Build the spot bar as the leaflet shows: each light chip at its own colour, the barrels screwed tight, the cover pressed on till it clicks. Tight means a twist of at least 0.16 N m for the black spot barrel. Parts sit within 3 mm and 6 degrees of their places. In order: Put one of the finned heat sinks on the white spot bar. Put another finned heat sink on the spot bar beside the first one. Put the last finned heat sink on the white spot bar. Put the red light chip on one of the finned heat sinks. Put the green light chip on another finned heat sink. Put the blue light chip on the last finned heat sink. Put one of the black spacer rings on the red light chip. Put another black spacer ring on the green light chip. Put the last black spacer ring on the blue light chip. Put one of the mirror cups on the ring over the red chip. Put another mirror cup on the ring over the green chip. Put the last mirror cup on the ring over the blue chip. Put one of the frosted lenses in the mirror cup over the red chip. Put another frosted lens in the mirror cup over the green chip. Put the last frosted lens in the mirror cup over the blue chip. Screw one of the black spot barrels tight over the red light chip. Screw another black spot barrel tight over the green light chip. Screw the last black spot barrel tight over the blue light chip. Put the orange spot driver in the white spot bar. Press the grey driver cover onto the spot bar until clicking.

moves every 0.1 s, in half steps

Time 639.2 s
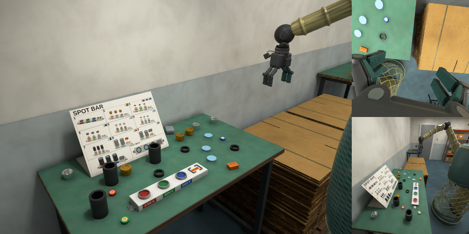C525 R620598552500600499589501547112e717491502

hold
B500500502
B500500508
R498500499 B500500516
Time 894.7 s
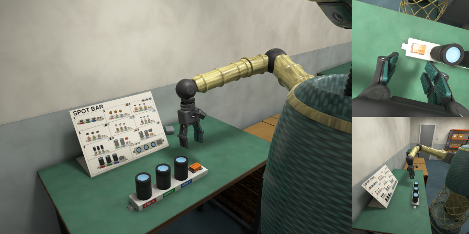C525 R514645498510598485417500444066e615571556

R476500604512514508500e533508500
R475506606514514507500e528512502
R475510606513514506500
R474512605513514506500
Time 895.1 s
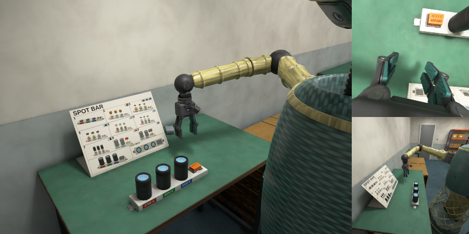C525 R509646521504600492411500454066e621573556

R474512605514514507500
R474512608514514507500
R475512606514514507500e502510501
R474512605516516506500
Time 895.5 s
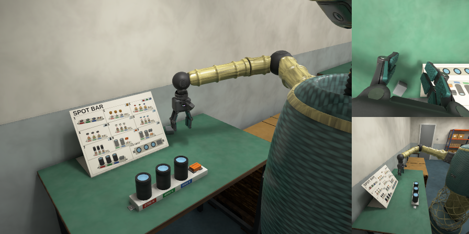C525 R504649545499600502407500464066e622574556

R474512605516516506500
R470512603516514506500
R469510602517514504500e473504501
R465508592515512503500e468504501
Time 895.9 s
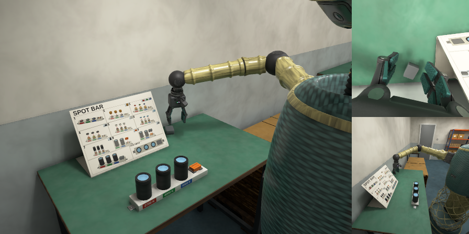C525 R497651568497599512403501475066e618574556

R463506574512510503500e464502500
R462514547512510503500
R466534526511510502500
R475544509508508503500
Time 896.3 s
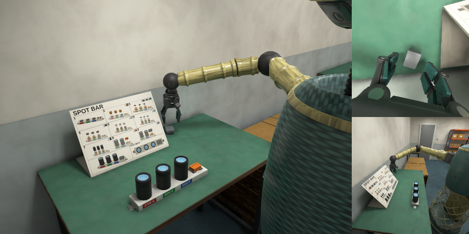C525 R490656578497598519402501482066e609575556

R488542504508506503500
R496528499
R499512497
R499502497502500501500
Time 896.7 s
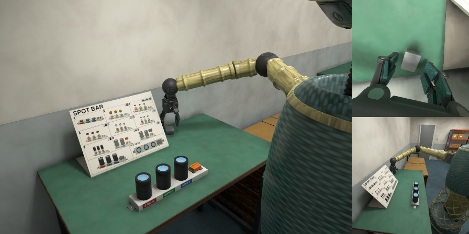C525 R489661578496598522401500484066e607576556

hold
hold
R497514501
R495530504e490516501
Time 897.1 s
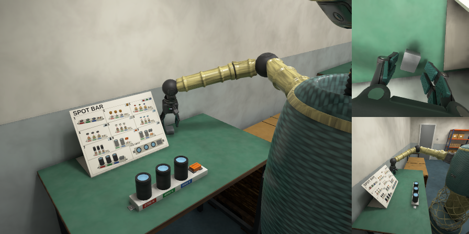C525 R489664578496597522401500484066e607576556

R497540508e487520501
R499540509e490516501
R498532506e490514501
R499522502
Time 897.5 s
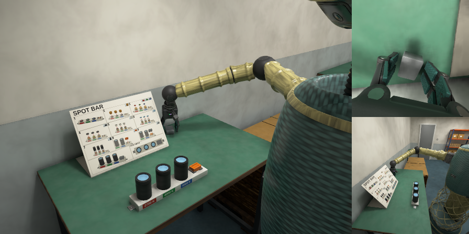C525 R488672580496597522401500484066e604580556

R500510500
hold
hold
R498498499500502500472
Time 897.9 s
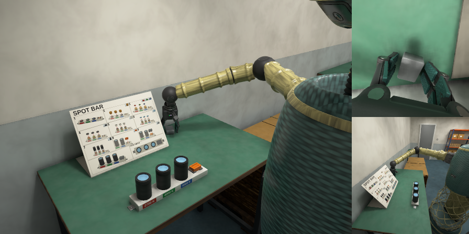C525 R488673580496597522401500484066e604581556

hold
hold
hold
hold
R501498498500500500492
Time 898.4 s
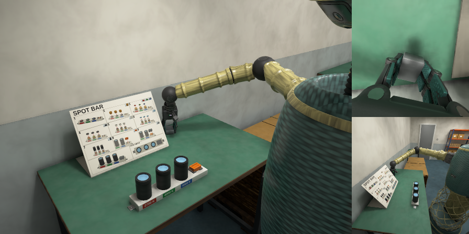C525 R488673580496597522401500485045e604581556

R501488498
R501470498500502500500
R506446494500508500500
R518422488501518498500e524476499
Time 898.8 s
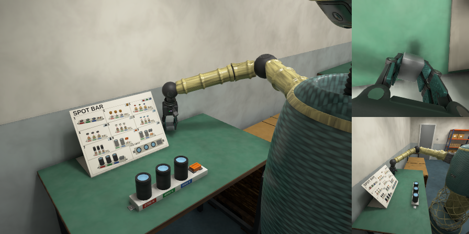C525 R489666580497597522401500487045e606578556

R529420471501522498500e529478500
R536438452500524500500e536480500
R536456431500524500500e532484499
R534464410498526499500e523484498
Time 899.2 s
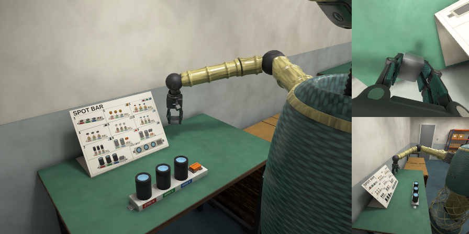C525 R497652567501597523400499507045e614573556

R526470395498526499500e513488499
R523472393498528499500e501488498
R521474392498528499500e494486498
R522474390498528499500e489486498
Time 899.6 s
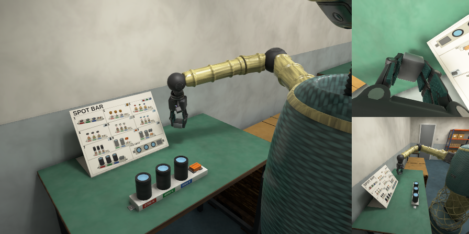C525 R502645544505597522404499528045e615570556

R521474389498528499500e481486497
R518476390498528499500e472484496
R516476388498528499500e469482496
R516476388498528499500e463482495
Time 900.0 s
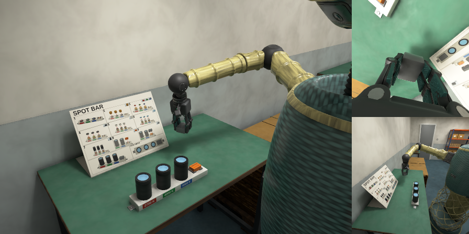C525 R506640520510597521412499548045e611567555

R518476390498526499500e461482493
R518478390498526499500e457480493
R519482388498528499500e449480490
R519486388498528499500e447478489
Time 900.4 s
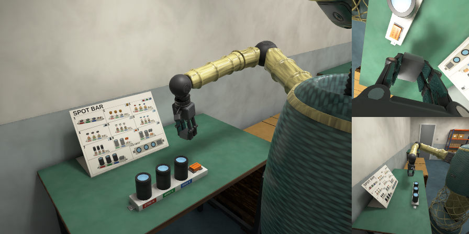C525 R511636497514597518423499564045e602562554

R519496392498526499500e443484488
R516508403498524499500
R510520427498520499500
R506526458497514501500
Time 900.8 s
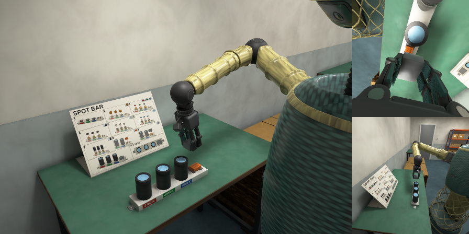C525 R514638479517597516435499576045e590559551

R503524481497508501500
R503514492
R501504496500502500500
R499500497
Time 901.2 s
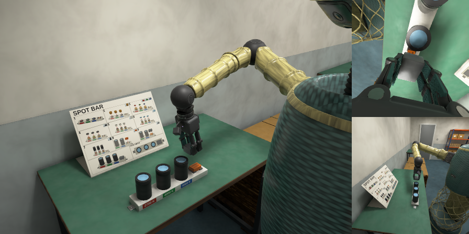C525 R514641477517597514437500578045e588560551

hold
hold
R503504502500500500490
R507508507
R512516511e517516507
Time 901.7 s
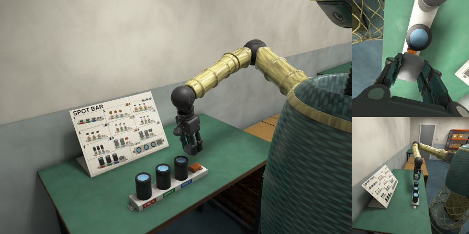C525 R515641478518597514437500578045e589561551

R514524512e516520506
R513532509e513518506
R508540506e506522506
R505554503e495528504
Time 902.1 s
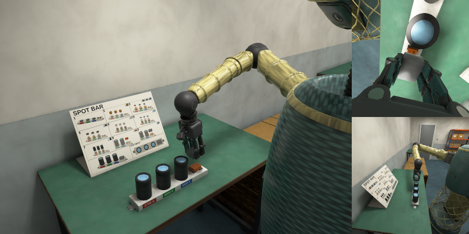C525 R517649480517597514437500578045e592565553

R502566501e487530501
R500558500e489528502
R500544500e492524502
R501528498
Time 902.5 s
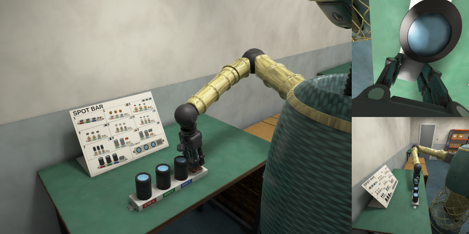C525 R518661480518597514437500578045e589571553

R499518497
R499512497
R501512498
R500510500
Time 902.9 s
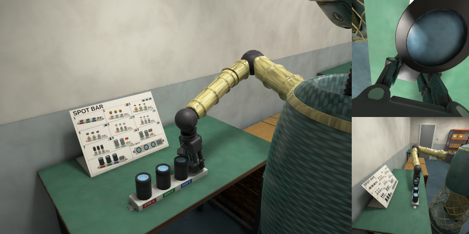C525 R518665480517597514437500578045e588573553

R500506500
hold
hold
R500508500
